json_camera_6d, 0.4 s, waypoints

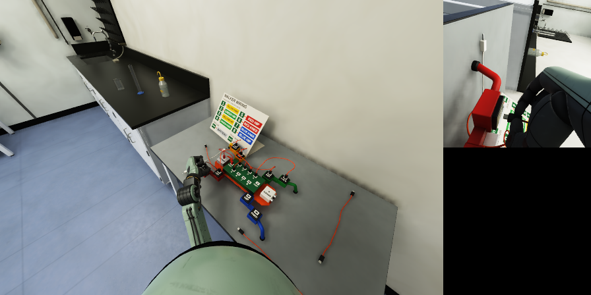R -86 91 809, 59 -16 79, -70 -58 41, 1, tips 22 40 129, 25 68 131, 8 54 77, -13 51 68. Base. Head 0 44. Camera 736, 0 -72 -69
{"arm": {"position": [-0.086, 0.091, 0.809], "rotation": [-0.397, 0.798, 0.454, -0.703, -0.582, 0.408], "gripper": 0.001, "thumb": [0.022, 0.040, 0.129], "index": [0.025, 0.068, 0.131], "middle": [0.008, 0.054, 0.077], "ring": [-0.013, 0.051, 0.068]}, "base": [0.000, 0.000, 0.000], "head": [0.000, 0.767]}

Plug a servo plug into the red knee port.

{"arm": {"position": [-0.086, 0.095, 0.813], "rotation": [-0.396, 0.798, 0.454, -0.704, -0.581, 0.408], "gripper": 0.000, "thumb": [0.023, 0.044, 0.127], "index": [0.025, 0.063, 0.128], "middle": [0.008, 0.054, 0.077], "ring": [-0.013, 0.052, 0.068]}, "base": [0.000, 0.000, -0.001], "head": [0.010, 0.774]}
